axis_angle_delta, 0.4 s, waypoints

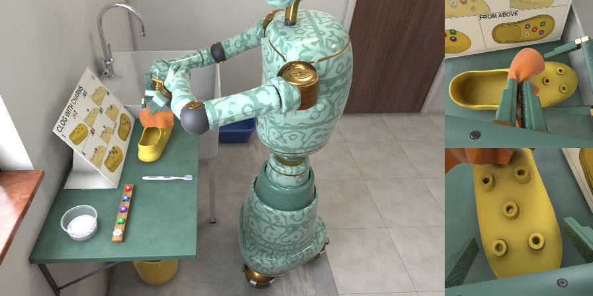R 562 -94 57, 5 59 -80, 100 -8 0, 110. L 552 7 170, 54 -23 -81, -38 -92 1, 7. Base. Camera 304 1149 939, -1 -77 -64, -100 1 0

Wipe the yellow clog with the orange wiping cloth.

right position: -0.1 -1.0 3.9; rotation: -1.00 0.06 0.00 0.1; gripper: 11.0
left position: -0.5 10.0 0.2; rotation: 0.00 0.00 1.00 11.1; gripper: 0.8
base: 0.0 0.0 0.0
